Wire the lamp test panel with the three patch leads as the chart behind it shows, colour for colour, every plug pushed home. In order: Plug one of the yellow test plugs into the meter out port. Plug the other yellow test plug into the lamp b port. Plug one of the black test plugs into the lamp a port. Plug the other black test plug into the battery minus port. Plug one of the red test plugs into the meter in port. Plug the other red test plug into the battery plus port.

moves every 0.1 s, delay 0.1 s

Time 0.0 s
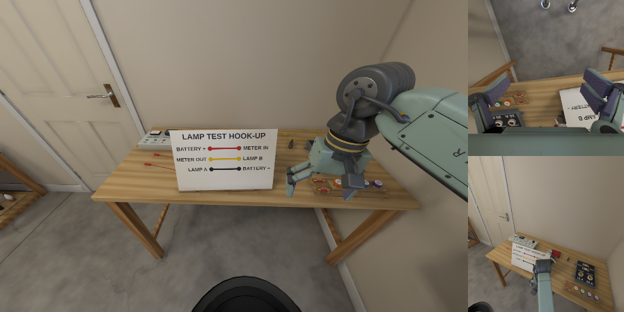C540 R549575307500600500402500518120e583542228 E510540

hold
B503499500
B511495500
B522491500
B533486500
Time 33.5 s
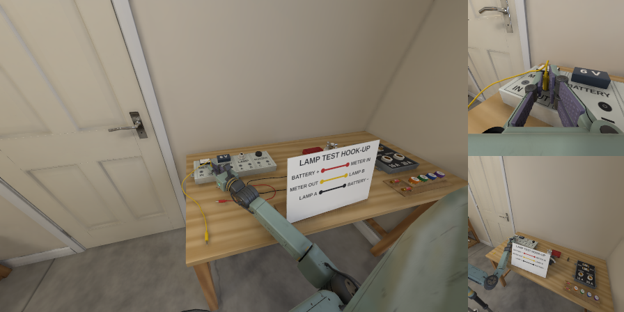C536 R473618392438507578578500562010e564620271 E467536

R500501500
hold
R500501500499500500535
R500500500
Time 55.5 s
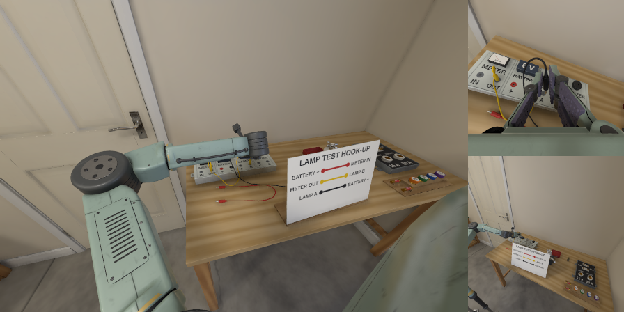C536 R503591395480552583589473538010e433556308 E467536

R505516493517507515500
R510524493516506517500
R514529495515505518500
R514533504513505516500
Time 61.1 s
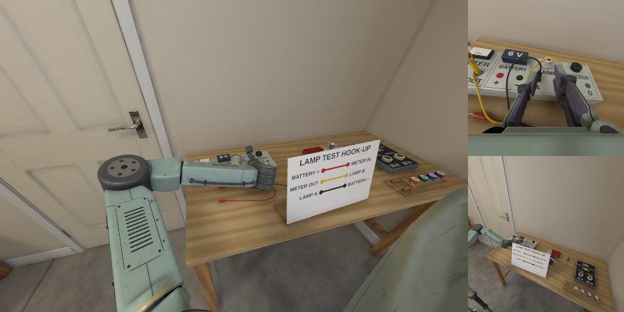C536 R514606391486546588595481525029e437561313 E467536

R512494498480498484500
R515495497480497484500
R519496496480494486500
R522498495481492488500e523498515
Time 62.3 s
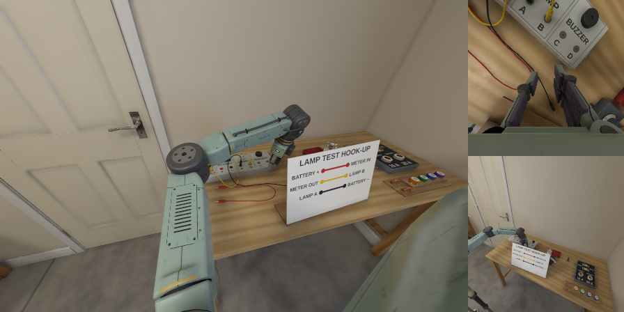C536 R543606384490596526560485579030e472563328 E467536

R540519487488480492500e535512505
R541522486490480489500
R538526485494483488500
R533529486496486488500
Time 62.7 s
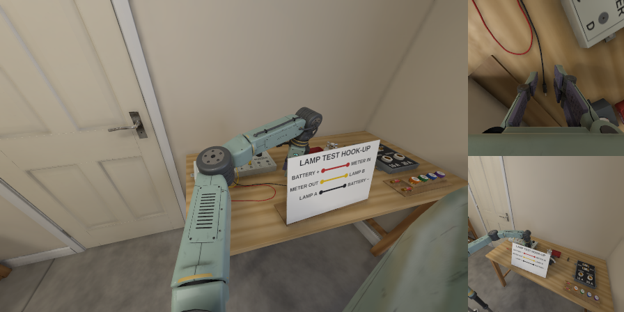C536 R561613378496600503530499595030e488568330 E467536

R523529490498491491500
R512524495499495495500
R504514498500498498500
hold
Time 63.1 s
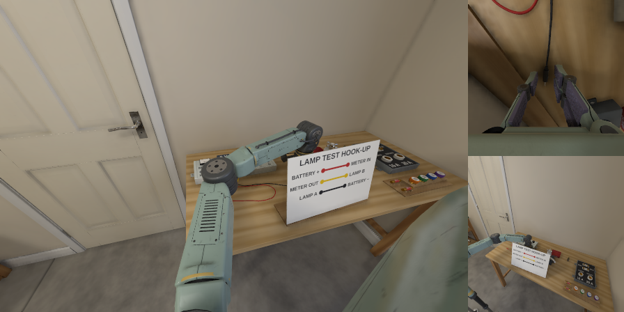C536 R572625374508600499515500599030e489577331 E467536

hold
hold
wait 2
R499500501
hold
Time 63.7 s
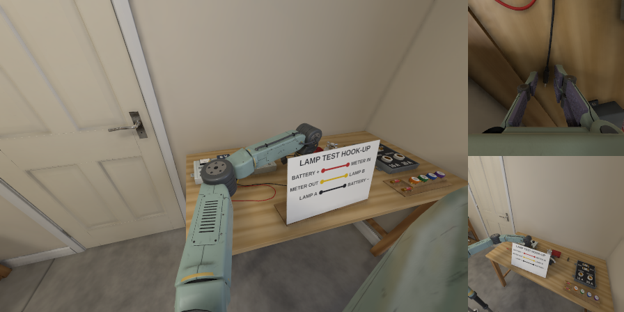C536 R572626373508600499515500599030e488578331 E467536

hold
hold
R499509500500505499500
R497517501500509499500
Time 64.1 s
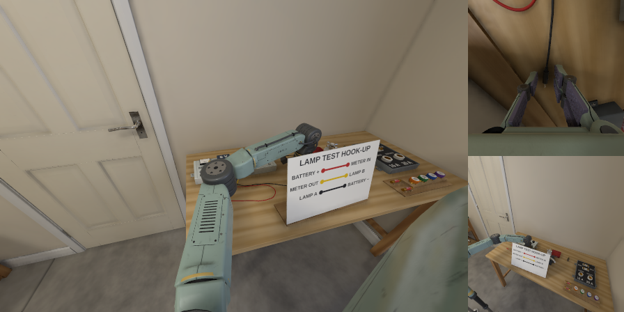C536 R572626374509600499516500599030e488578331 E467536

R497514501
R499506500500503500500
R500502500e499496500
Re500497500
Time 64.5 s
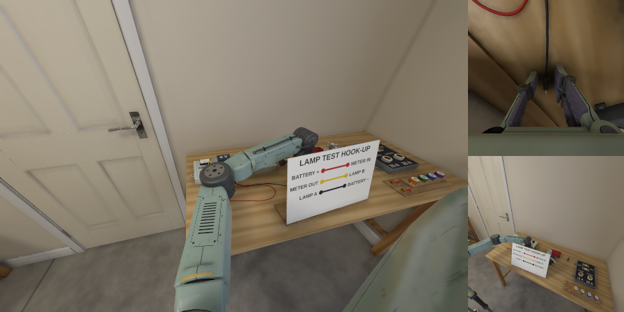C536 R571630374509600498524499597030e487581331 E467536

hold
hold
R500502500500500500470
hold
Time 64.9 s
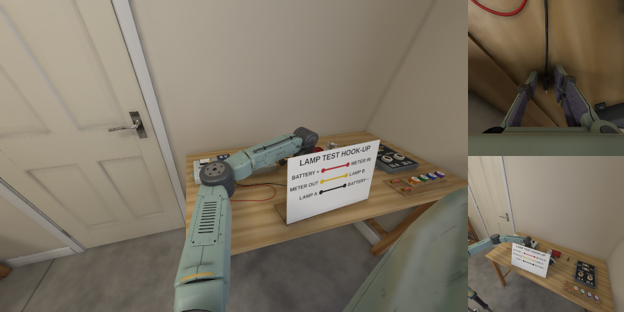C536 R571630374509600498524499597029e487580331 E467536

hold
hold
hold
hold
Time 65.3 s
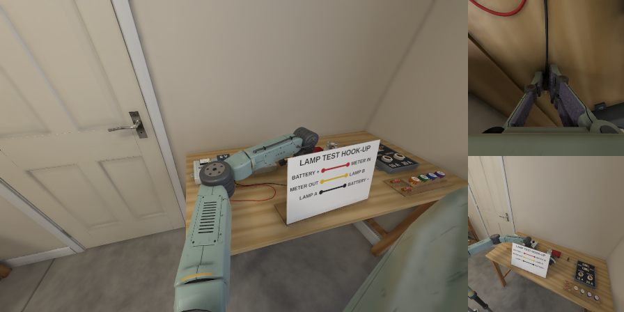C536 R571630374509600499524499597011e487580331 E467536

hold
hold
hold
hold
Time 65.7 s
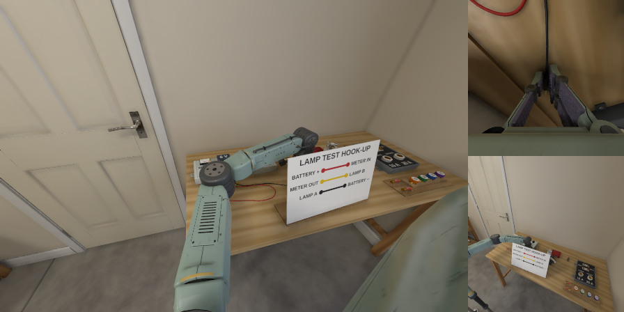C536 R571630374509600499524499597010e487580331 E467536

R495489501500502501500
R489476503502505503500
R479462507504510506500
R469456509506515509500e490469498
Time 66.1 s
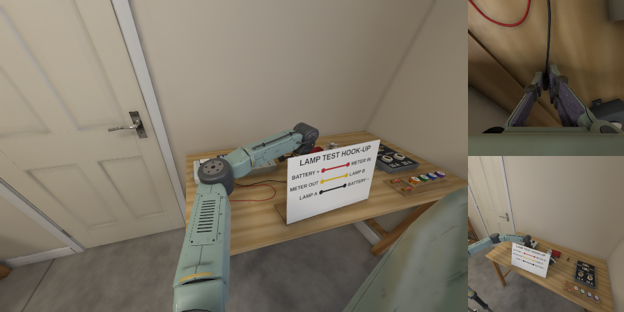C536 R568624375506600500529498596010e486578331 E467536

R463455511508517511500e485466496
R461457511509518512500e482467494
R459458511510518512500e478462491
R458458510510518511500e473458487
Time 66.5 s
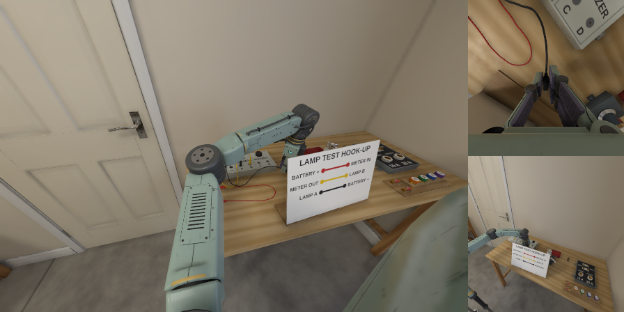C536 R553606379493599512552494585010e481565330 E467536

R457459509511517511500e470462485
R457460508512516511500e469469484
R458461508514515511500e466476483
R457462508514514511500e465483482
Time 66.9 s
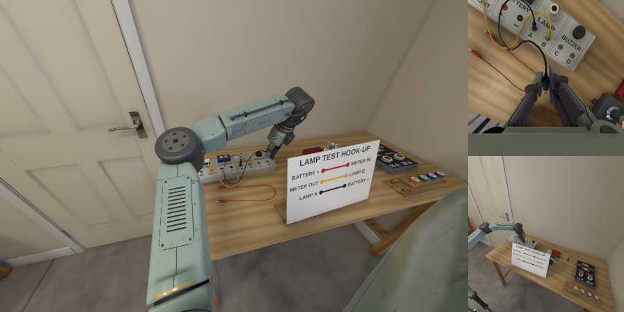C536 R535589383483593532572490569010e468550324 E467536

R456462508515512510500
R455463507516511510500
R454462507517510511500
R453464508518509511500e461492473
